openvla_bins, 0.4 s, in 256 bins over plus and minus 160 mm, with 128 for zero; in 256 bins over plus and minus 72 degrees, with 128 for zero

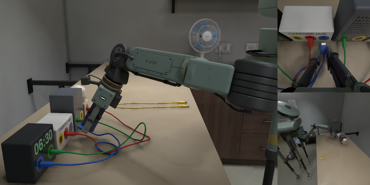R -158 104 795, -50 82 27, 8 -26 96, 16. Base. Camera 354, 0 -96 -26

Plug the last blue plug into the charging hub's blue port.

127 130 128 128 129 124 0 128 128 128
